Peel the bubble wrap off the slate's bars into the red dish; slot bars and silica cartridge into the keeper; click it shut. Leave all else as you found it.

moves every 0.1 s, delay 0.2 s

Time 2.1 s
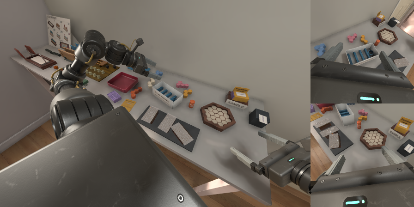C548 R582594291478556580588476541110e639577196 L505580379582553522522506403110e402579349

hold
B497500505
B491500518
L498499499 B483499536
B475499552
R496498500 L495499499 B469498562
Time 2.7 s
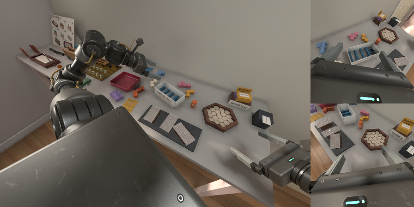C548 R582595291478555580588477541110e638577195 L505580379582553522522506403110e401579348

R497499500 B465498567
B466498566
B470498559
B475499551
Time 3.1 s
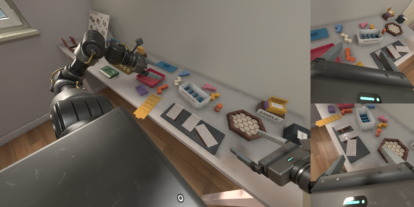C548 R582594292478556580588476541110e639577196 L505580379582552522522506403110e403579349

B483499534
R503501500 B491500517
hold
R504501499 L505501500
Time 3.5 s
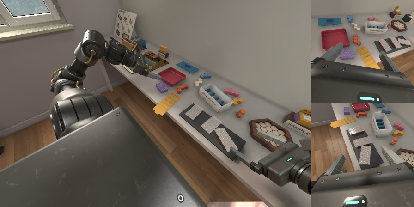C548 R582594292478556580588476541110e640577196 L505579379582552522522506403110e404579350

L503500500
hold
R498499500
hold
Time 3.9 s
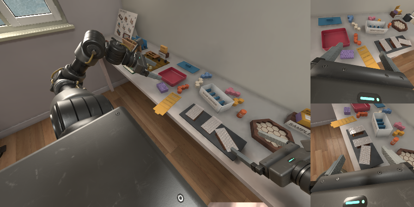C548 R582594291478556580588477541110e638577195 L505580379582553522522506403110e401579349

hold
hold
hold
hold
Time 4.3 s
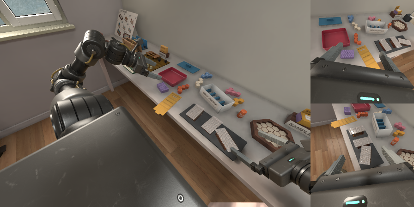C548 R582594291478556580588477541110e639577196 L505580379582553522522506403110e402579349

hold
L502501499499500500500
L504503498496499499500
L506506496494499499500e505506502
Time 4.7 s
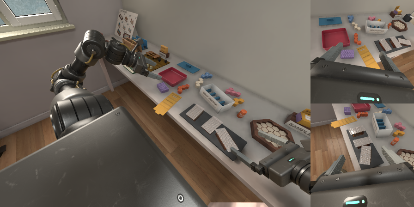C548 R582594291478556580588476541110e639577196 L505580379582553521522506403110e402579349

L508508494492498498500e508510503
L510509493491498498500e509511503
L513511491489498498500e510510504
L516512489487498498500e512512505
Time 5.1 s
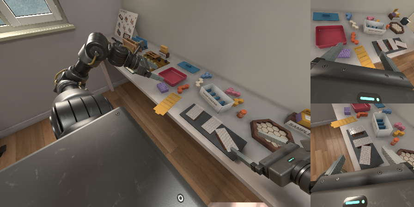C548 R582594291478556580588476541110e639577196 L508582377583553518524496403110e404581350

L519513487485498498500e515513507
L522514484483498498500e518513508
L525514481482498499500e521513509
L528513478481498499500e524512510
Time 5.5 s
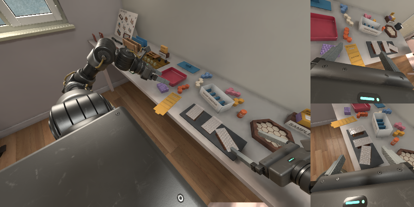C548 R582594291478556580588476541110e639577196 L516588372584553510527476407110e409586352

L530512476481499500500e526511511
L530512473481500501500e529510512
L531511470481500502500e532508513
L532509467481500504500e534505515
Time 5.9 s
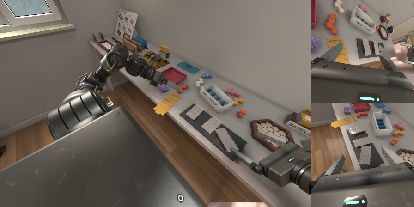C548 R582594291478556580588476541110e639577196 L528594363585553497528451418110e419591356

L531508466482500505500e536501515
L530507465483501506500e536498515
L527507465485501508500e536494515
L524506465487501509500e538490515
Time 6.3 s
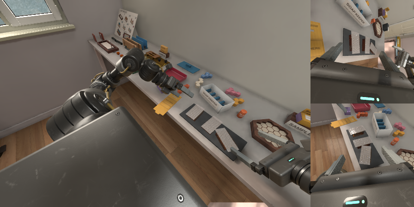C548 R582594291478556580588476541110e639577196 L543598347580556481533431436110e437593364

L520507467489500510500e536488513
L517507469490500511500e536485513
L514507471492499512500e534480513
L511508475494498512500e532478511
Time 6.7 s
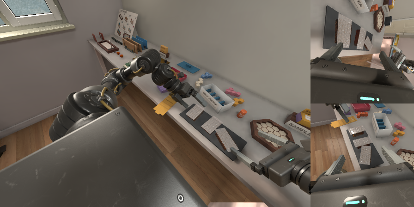C548 R582594291478556580588476541110e639577196 L552601333572563470543426449110e453588370

L508509479496498512500e530477509
L505509483497497512500e527477508
L502509487499496511500e524476507
L500508491500496510500e522475505
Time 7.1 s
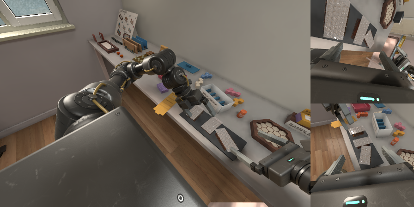C548 R582594291478556580588476541110e639577196 L556604324562571467556430455110e464581374

L499507494501496510500e519476505
L499507497501495509500e517479503
L498506499502495507500e514481502
L498505500502496506500e511482502
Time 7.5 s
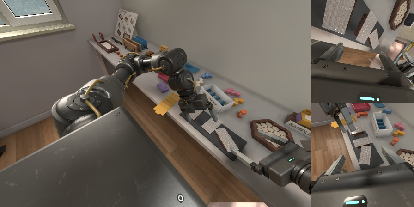C548 R582594291478556580588476541110e639577196 L556608321552581472570441460110e475568376

L498504501501497505500e508486501
L498503502501497504500e505490501
hold
L499501500501499501500
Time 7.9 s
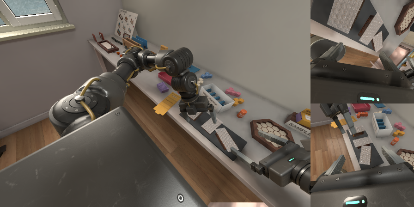C548 R582594291478556580588476541110e639577196 L555610321548584476576447462110e478563377

hold
hold
R504500498500501500500 L501497499500500500460e500494501
R510500495500503500500 L501494497500500500460e502490501
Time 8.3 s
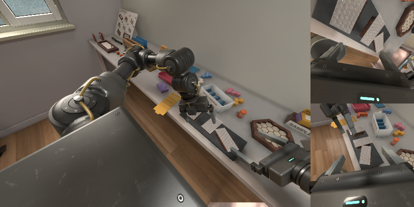C548 R582594291478556580588477541110e639577196 L555610321547585478577448463110e479562377

R520500490500506500500 L501495497500500500460e501492501
R529500485500508500500 L500498498500500500460
R538500481500511500500 L500500500500500500460
R542500479500512500500 L500500500500500500462
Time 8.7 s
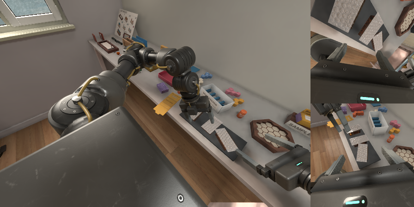C548 R590595287484556582591477534110e639577188 L555609320547585477577448463074e480559377

R539500480500511500500 L500500500
R533499484500510500500
R524500489500507500500
R515500493500504500500
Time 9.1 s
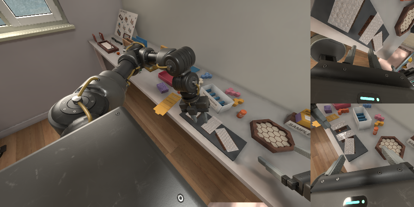C548 R607595280497556583595477518110e639575173 L555609321547585477577448463036e480559377

hold
R501500499
hold
hold
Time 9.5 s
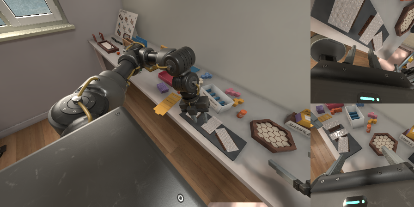C548 R611595278500556583596477515110e639575169 L555609321547585477577448463036e480559377

L504507497e505500499
L509515495e508501499
L511518494
L511518495
L509516495
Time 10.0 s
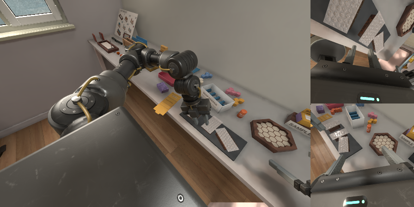C548 R610594278500556583596477515110e639574169 L558614319547585478577448463036e483560376

L507513496
L504509498
L503506499
L501502499
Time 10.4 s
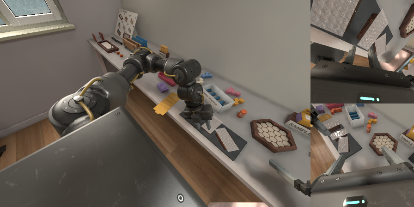C548 R610594278500556583596477515110e639574169 L561619317547585477577448463036e486564375

hold
hold
L500500500500499500464
hold
hold
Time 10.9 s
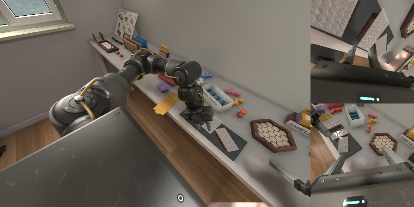C548 R610594278500556583596477515110e639574169 L562620317547585478577448463036e486565375

hold
hold
hold
L500499501
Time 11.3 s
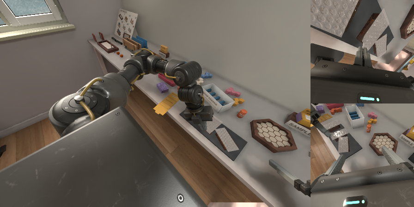C548 R610594278500556583596477515110e639574169 L562620317547585478577448464001e487565375

L502496502
L505492504
L510486507
L514479511
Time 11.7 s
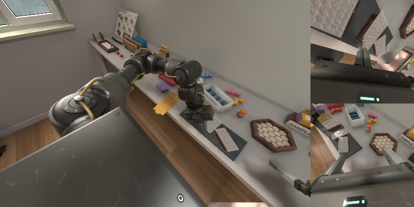C548 R610594278500556583596477515110e639574169 L563618318547585478577448464001e487564375

L517474513
L519472514e507477500
L519472514e508470500
L518470513e507469498
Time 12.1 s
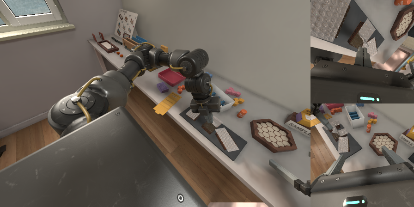C548 R610594278500556583596477515110e639574169 L569610323547585478577448464001e489559375

L515465511e506472498
L511463508e504469497
L507463505e500464497
L505465504
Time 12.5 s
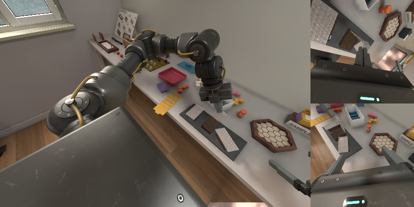C548 R610594278500556583596477515110e639574169 L576596328547585478577448464001e492547374

L502475502
L502484501
L501493501
hold
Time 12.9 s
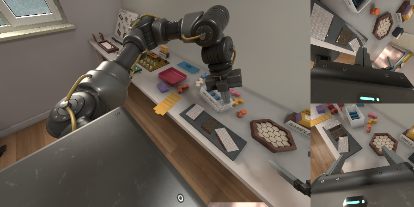C548 R610594278500556583596477515110e639575169 L578583329547585478577448464001e492534373

hold
hold
L500500500
hold
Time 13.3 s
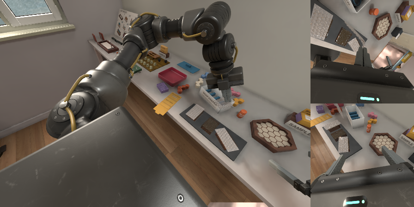C548 R610594278500556583596477515110e639575169 L578583329547585478577448464001e492534373

hold
L497499507500498500500
L493498516500495500500e485493503
L487497530500490499500e473490505
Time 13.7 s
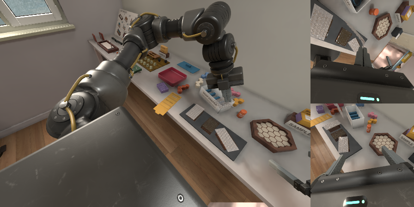C548 R610594278500556583596477515110e639575169 L577583330547585478578448464001e491534373

L481497542500486499500e467494506
L478498550500483500500
L477499554500482500500
L477500554500482499500
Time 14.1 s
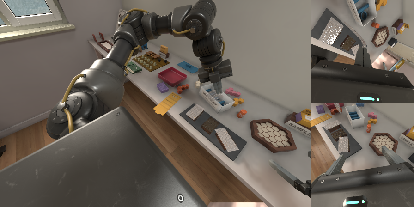C548 R610594278500556583596477515110e639575169 L570582347551585488583448480001e479532376

L477501555501481499500
L476502555501481500500
L476502554500482500500e471499500
L475503555500481500500e474494498
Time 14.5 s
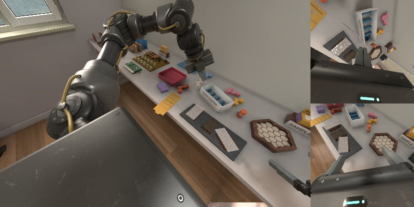C548 R610594278500556583596477515110e639575169 L562582367553585500585447500001e468534377

L476503555500481500500e477497498
L476503554500481500500
L476504555501481500500
L475505555501482499500
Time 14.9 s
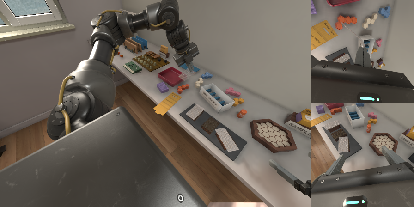C548 R610594278500556583596477515110e639574169 L551583390551585514581447523001e457533377

L475506554501482499500
L475507553500481500500
L477510550500482500500
R501500500 L483518539501486500500
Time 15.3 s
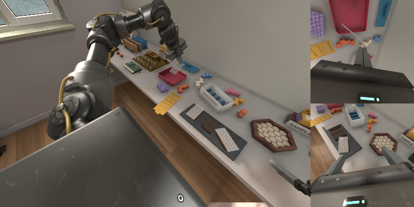C548 R610594278500556583596477515110e639574169 L540585413546584528572446544001e451536376

L488526526501491500500
L495534511501495500500
L499540499
L503540491
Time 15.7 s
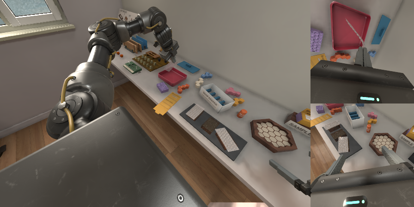C548 R611594278500556583596477515110e639574169 L533596428540584536563446556001e451541377

L504536488
L503533487
L503529489
L502521492
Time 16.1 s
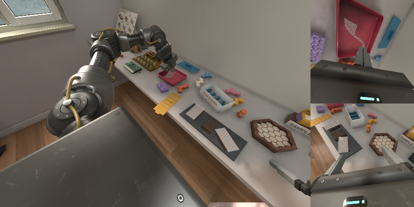C548 R611594278500556583596477515110e639574169 L534611425540584536563446556001e450547377

L501513495500500500540
L500505497500500500540
L500501499499500500539
hold
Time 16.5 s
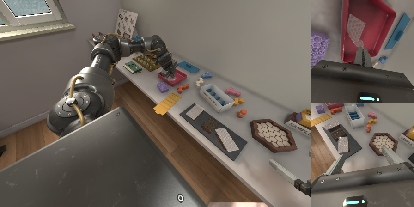C548 R611594278500556583596477515110e639574169 L535619422540584537563446556017e449551377

hold
hold
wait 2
L499495498
L497489497e496493499
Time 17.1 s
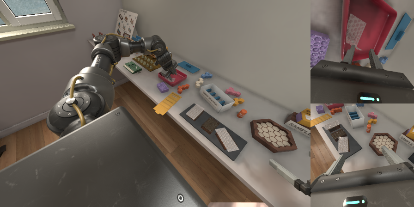C548 R611594278500556583596477515110e639574169 L535619422540584536563446556042e450551377

Re500499499 L494480494e491489498
L492473490501501499500e488488498
L493473481501504500500
L496477472500507500500
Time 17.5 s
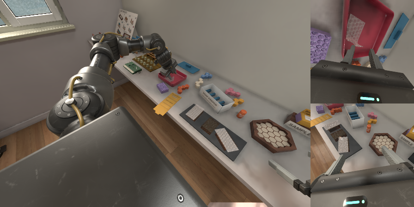C548 R611594278500556583596477515110e639575169 L533613420541584536563446556042e446548376

L501488460499512500500
L504496451500517500494
L506501445500520500500
L506503443500520500500
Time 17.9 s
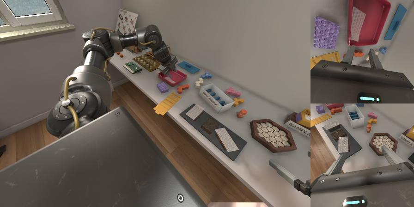C548 R611594278500556583596477515110e639574169 L532605406545584531569445547042e440546375

L507504441499520501500
L507504441499520501500e501498500
L507504440499521500500
L506504440500521500500
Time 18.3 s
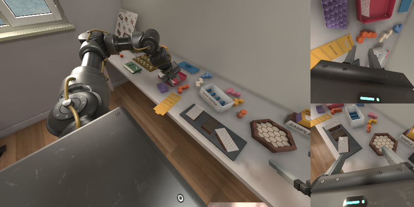C548 R611594278500556583596477515110e639574169 L535606382552584517580446525036e439546375

L506503441500521500500
L505504442499520500500
L505504445499519500500
L505503451499517500500
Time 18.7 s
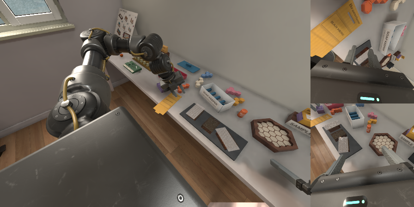C548 R611593278500556583596477515110e639573169 L538606357554584502584446500036e443545376

L504502463500513500500
L502501478500508500500
L500501489499504500500
hold
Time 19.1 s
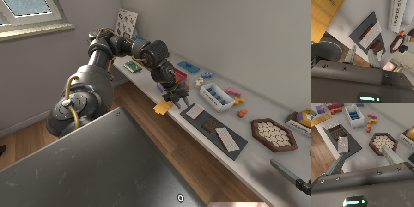C548 R611593278500556583596477515110e639573169 L539608339553584490582446482036e450546377

hold
hold
L505507500500500501500
L510515499
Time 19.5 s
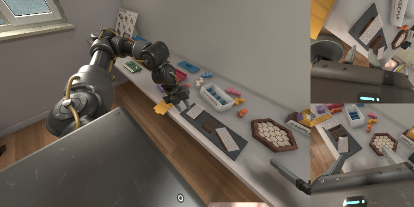C548 R611593278500556583596477515110e639573169 L539608337553584488582446481036e450546377

L512519498
L512519498
L510516498
L507512498
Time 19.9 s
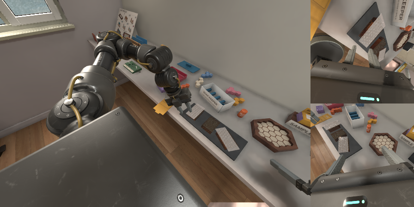C548 R611593278500556583596477515110e639573169 L543613337552584488582446481036e455549378

L505508498
L503505499
hold
hold
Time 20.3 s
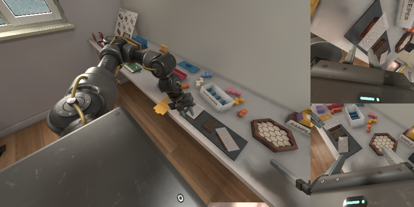C548 R611593278500556583596477515110e639573169 L546619336552584488582446481036e459553378

L500500500500500500464
hold
hold
hold
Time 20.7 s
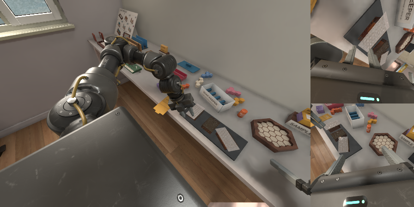C548 R611593278500556583596477515110e639573169 L547619336552584488582446481033e460553378

hold
hold
L500499500
L502496502
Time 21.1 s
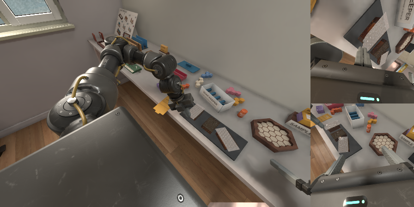C548 R611593278500556583596477515110e639573169 L547619336552584488582446481001e459553378

L505492505
L509485509
L513479512
L516474515
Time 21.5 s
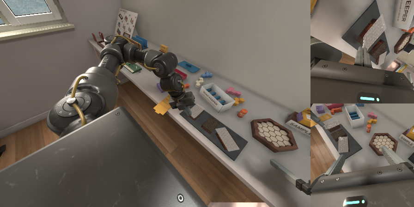C548 R611593278500556583596477515110e639573169 L548616338552584488582446481001e460551378

L517473516
L517471515e509481499
L516470514e510479498
L514466512
